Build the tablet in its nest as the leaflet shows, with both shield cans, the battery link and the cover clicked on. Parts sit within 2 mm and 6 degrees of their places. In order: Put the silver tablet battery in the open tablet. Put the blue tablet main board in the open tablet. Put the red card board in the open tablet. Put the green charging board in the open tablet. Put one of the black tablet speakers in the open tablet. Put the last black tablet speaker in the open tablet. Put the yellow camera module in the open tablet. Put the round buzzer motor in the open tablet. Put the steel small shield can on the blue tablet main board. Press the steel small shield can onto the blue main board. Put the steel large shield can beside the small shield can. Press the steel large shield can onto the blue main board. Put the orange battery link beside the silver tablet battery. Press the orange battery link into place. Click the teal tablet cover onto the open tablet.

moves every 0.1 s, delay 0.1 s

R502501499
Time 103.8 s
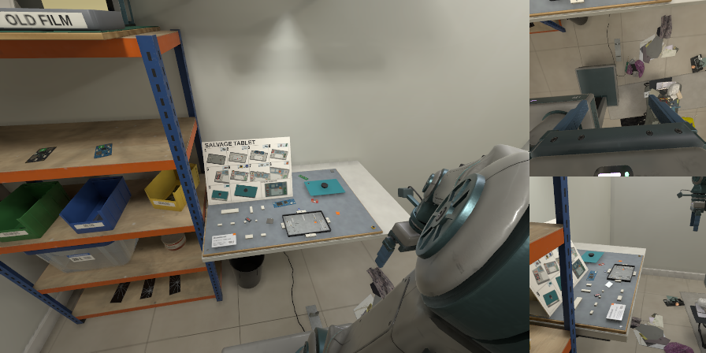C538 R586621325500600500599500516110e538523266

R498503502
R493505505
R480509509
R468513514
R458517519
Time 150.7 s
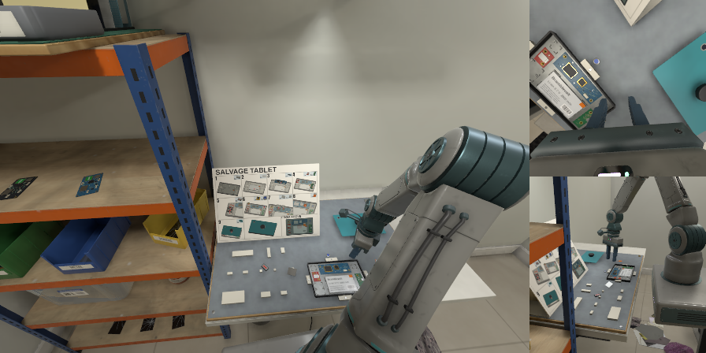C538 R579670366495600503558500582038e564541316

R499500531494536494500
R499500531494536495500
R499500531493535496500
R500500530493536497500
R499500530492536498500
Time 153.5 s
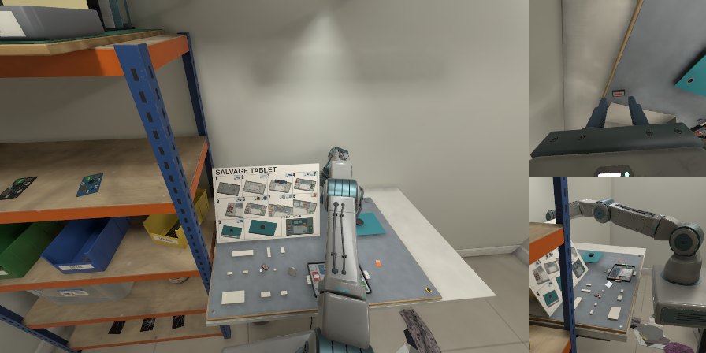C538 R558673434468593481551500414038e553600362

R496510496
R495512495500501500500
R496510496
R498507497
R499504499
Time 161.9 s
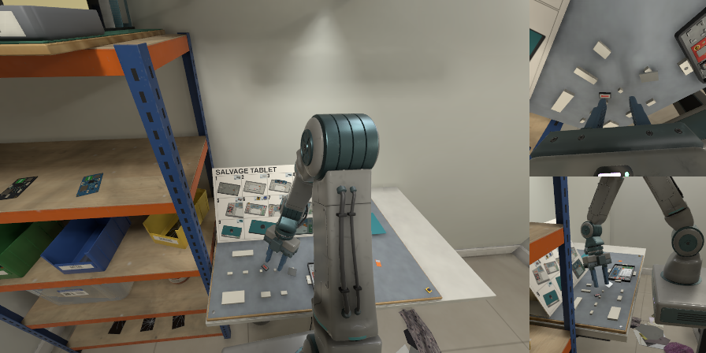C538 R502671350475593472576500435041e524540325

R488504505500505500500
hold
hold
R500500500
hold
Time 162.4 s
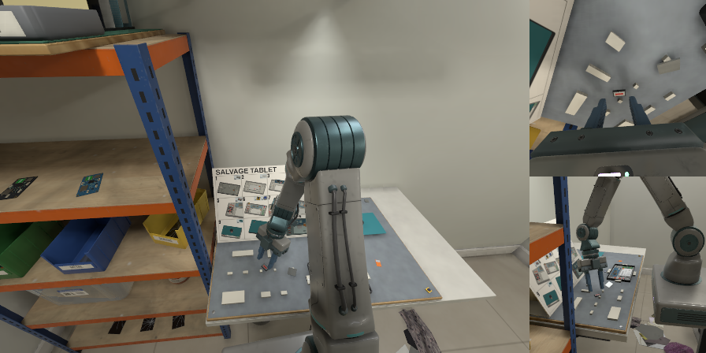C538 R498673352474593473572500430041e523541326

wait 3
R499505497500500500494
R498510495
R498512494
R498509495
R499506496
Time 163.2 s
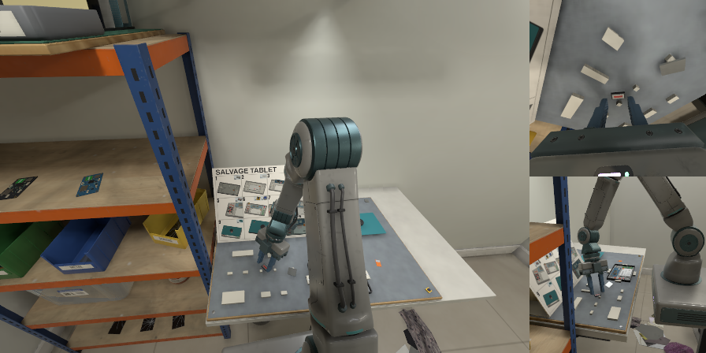C538 R497677350474593473572500430035e523543329

R499504498
R500502500
hold
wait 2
R500500500500500500487
hold
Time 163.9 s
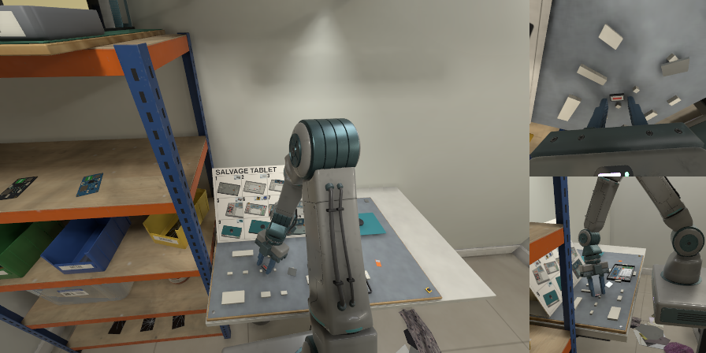C538 R497678349474593473572500430035e523543329

hold
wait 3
R501493500
R505487498500499500500
R519483492501493501500
R534485484501486502500
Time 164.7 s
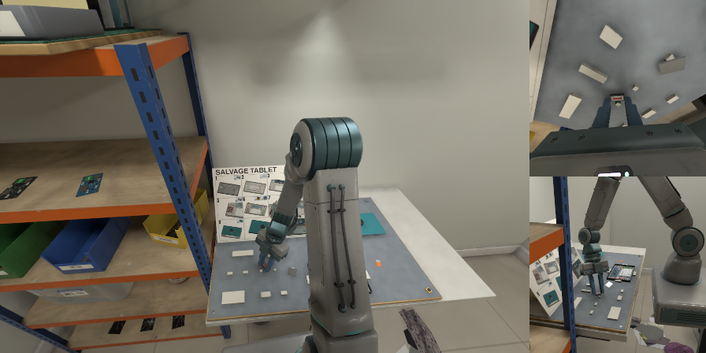C538 R498674349474593473572500431025e524540326

R547490479502478503500
R551495477502473503500
R553499477502469504500
R553500476501468504500
R552501477501469504500
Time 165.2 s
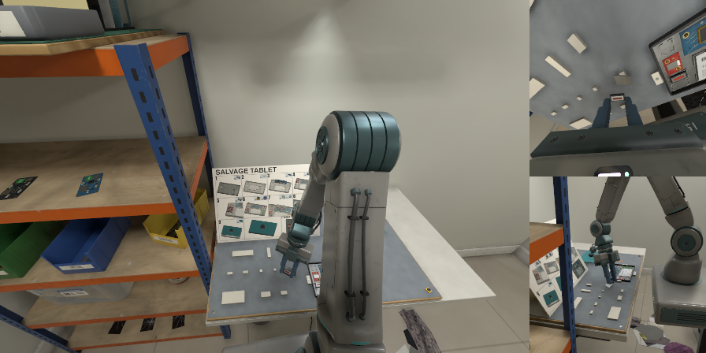C538 R522671339481592467594508467025e535537320

R548501478501472503500
R541503482500478503500
R533504485500485502500
R523506491500491501500
R513506495500495500500
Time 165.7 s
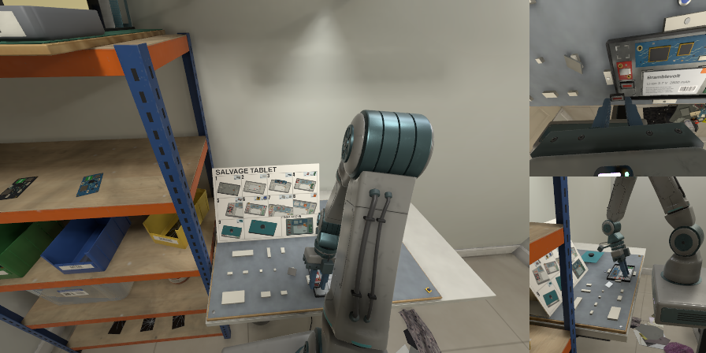C538 R542672329489592462599514505025e542537319

R505504498
hold
hold
hold
hold
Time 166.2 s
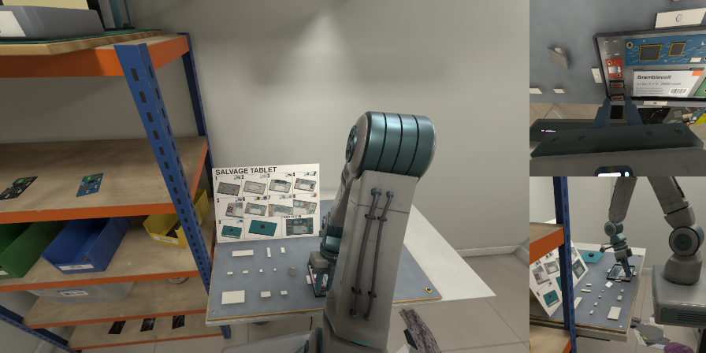C538 R544673329490592462599514508025e543537320

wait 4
R500503499
R500505499
R500506498
R500504499
R500504499
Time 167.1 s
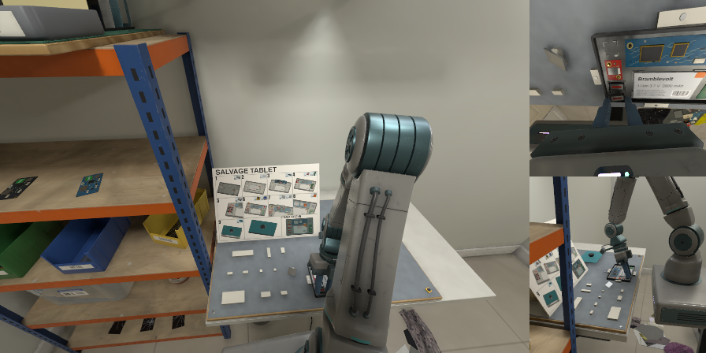C538 R544675328490592462599514508025e543539322

R500503500
R500502500
hold
hold
R500500500500500500510
R500500500500500500504
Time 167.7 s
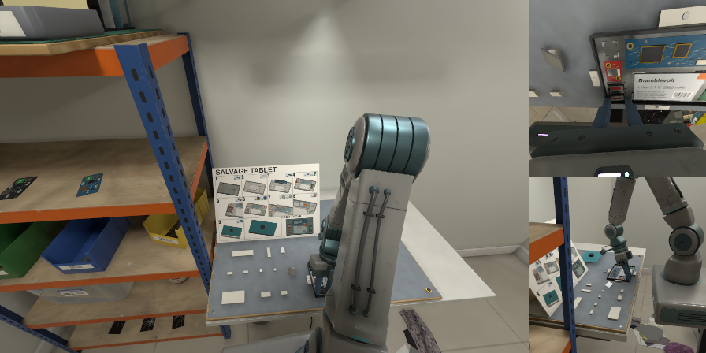C538 R544676328490592462599514508030e544539322

R501497500
R501490500
R500488500
R500492500
hold
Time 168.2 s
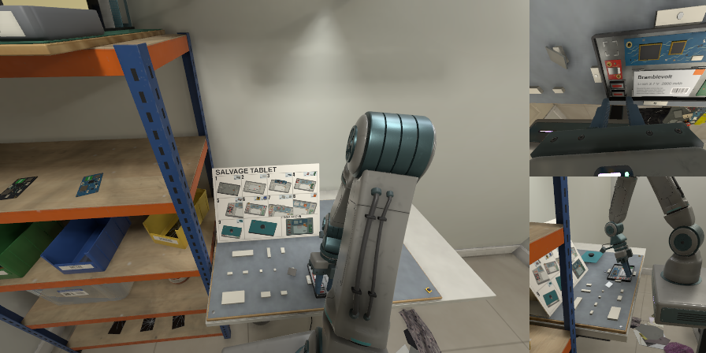C538 R545673328490592462599514508029e543537319

hold
hold
R503496500
R509493500
R525494501502498499500
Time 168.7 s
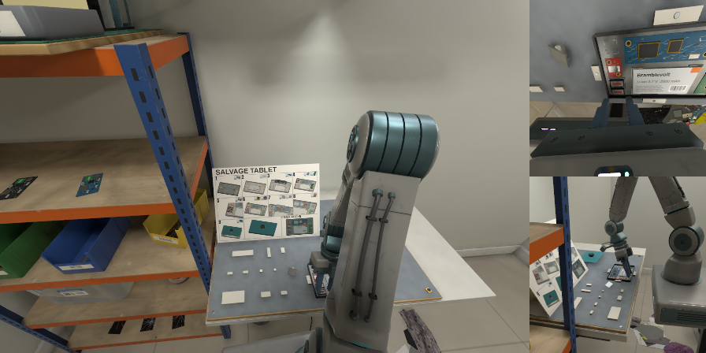C538 R546671328490592462599514508029e543536318

R542498501504496499500
R554500502506495499500
R557500502506494499500
R557500502507493498500
R558500502508493498500
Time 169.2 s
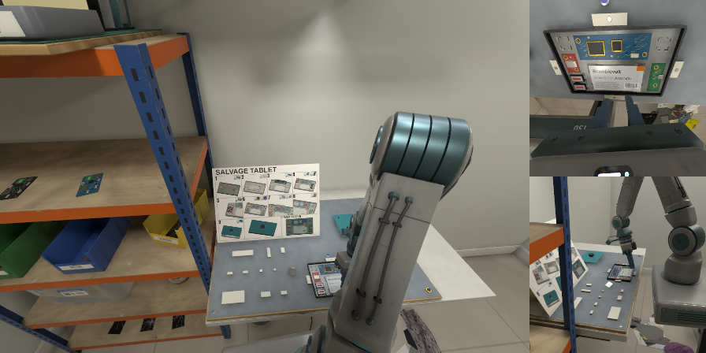C538 R573671330495596471598511519029e552536314

R559500501509493498500
R559500502510492498500
R558500502510492498500
R557499502509492499500
R558499502508493499500
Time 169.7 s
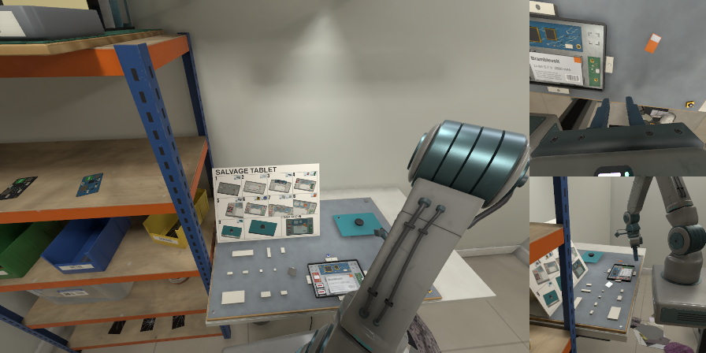C538 R600671331499599485595505531029e566538309

R558500502508493499500
R556501502508493500500
R553501502507494500500
R546502502505496500500
R536504502504497500500
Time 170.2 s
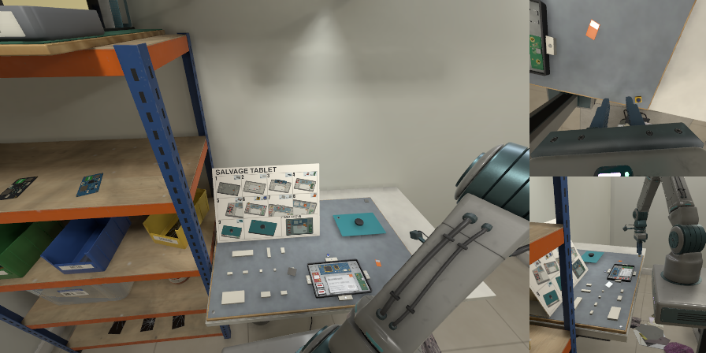C538 R627671332500600497591501542029e581544303

R524505501
R514505501502499500500
R505503501
hold
R500500500500500499500
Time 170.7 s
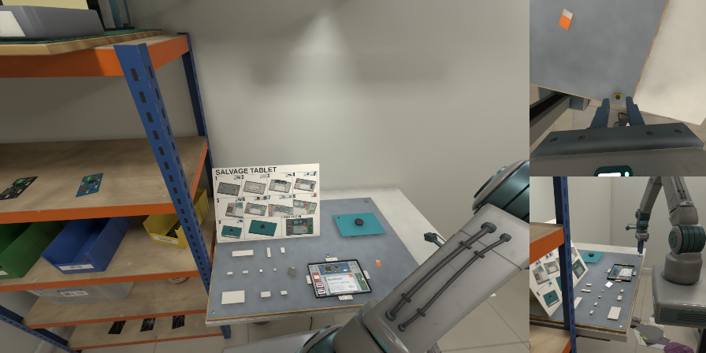C538 R634673333500600500590500543029e586547301

R500500500
hold
hold
hold
R500506500500500500494
R500511500
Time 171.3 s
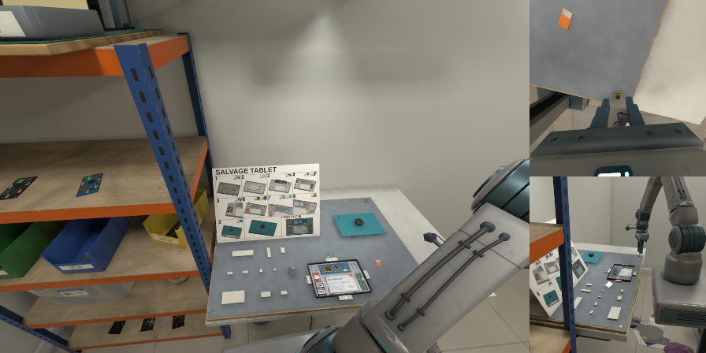C538 R634674333500600500590500544024e587547302

R500514500500501500500
R500512501
R499508500
R500504500
R500501500
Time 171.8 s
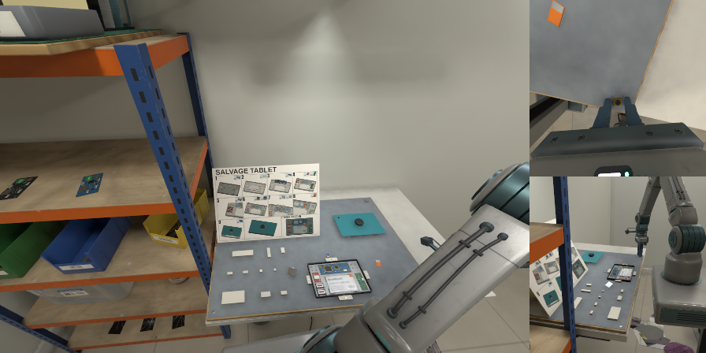C538 R634679333500600500590500543023e589550303

hold
hold
hold
R500500500500500500487
hold
hold
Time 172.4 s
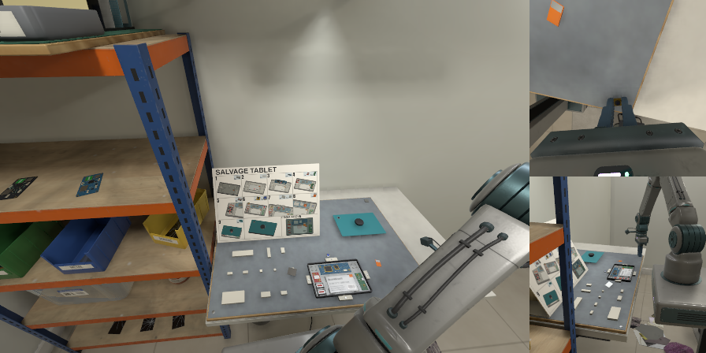C538 R634679333500600500590500543013e589550303

hold
R500500500500500500497
R500500500500500500506
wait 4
R499494500
R495487501
R482481504500501500500
R467480507500503500500
R454486510500504500500
